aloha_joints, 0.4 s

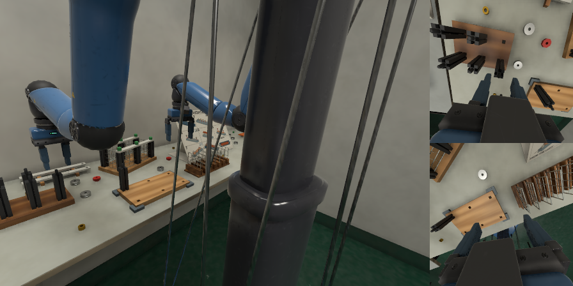R joints -20 9 104 0 -113 20, 455 -76 201, 0 0 -100, 0 -100 0, 94. L joints 20 9 96 0 -105 -5, 463 355 152, 0 0 -100, 26 -97 0, 45. Torso joints 820. Base. Camera -306 280 439, 77 -56 -30, -57 -82 7
[0.351, 0.150, 1.678, 0.004, -1.829, -0.087, 0.47, -0.356, 0.157, 1.824, 0.000, -1.981, 0.356, 1.00, 0.820, 0.000, 0.000, 0.000]

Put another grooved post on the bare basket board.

[0.362, 0.158, 1.667, -0.002, -1.823, -0.100, 0.47, -0.356, 0.158, 1.822, 0.000, -1.981, 0.356, 1.00, 0.820, 0.000, 0.000, 0.000]
